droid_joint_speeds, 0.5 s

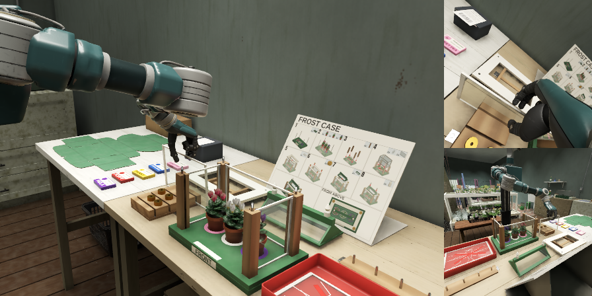R joints 74 8 -99 83 -143 73 -92, 578 118 153, 1 -1 -100, 100 0 1, 28, tips 15 26 124, 24 69 125, 6 70 125, -10 40 66, -21 39 60. Torso joints 862. Base. Camera -78 -881 565, 60 74 -30, 78 -63 1

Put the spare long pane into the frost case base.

[-0.01, 0.00, -0.01, -0.01, -0.01, -0.01, 0.00, 0.83, 0.000, 0.010, 0.000, -0.001, -0.016, 0.000, 0.000, -0.014, 0.000, 0.000, 0.000, 0.000, 0.000, 0.000, 0.000, 0.000, 0.000, 0.000, 0.000]
